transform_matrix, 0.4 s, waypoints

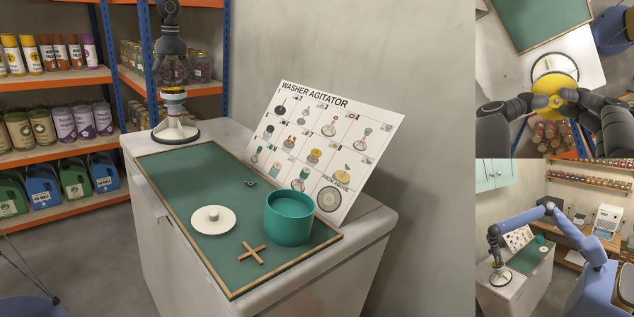R 803 115 204, -1 0 -100, -91 41 1, 14, tips 0 -20 159, 15 16 159, -15 17 160. Base. Camera 462 -924 453, 47 76 -46, 86 -51 4
matrix: -0.413 -0.911 -0.005 0.803 -0.911 0.413 0.002 0.115 0.000 0.006 -1.000 0.204; gripper: 0.014; thumb: 0.000 -0.020 0.159; index: 0.015 0.016 0.159; middle: -0.015 0.017 0.160
base: 0.000 0.000 0.000

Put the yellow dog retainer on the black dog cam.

matrix: -0.413 -0.911 -0.004 0.803 -0.911 0.413 0.002 0.115 0.000 0.005 -1.000 0.201; gripper: 0.011; thumb: 0.000 -0.019 0.158; index: 0.015 0.015 0.159; middle: -0.015 0.016 0.160
